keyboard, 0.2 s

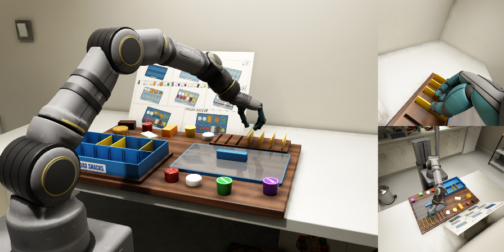R 173 319 984, 13 94 32, 93 0 -37, 13, tips 12 26 104, 18 52 106, 3 52 105. Base. Camera 406, -1 31 95, 100 2 0

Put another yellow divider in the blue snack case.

> d1 f18 x9 thumb 0 5 0 index 0 -6 0 middle 0 -5 0
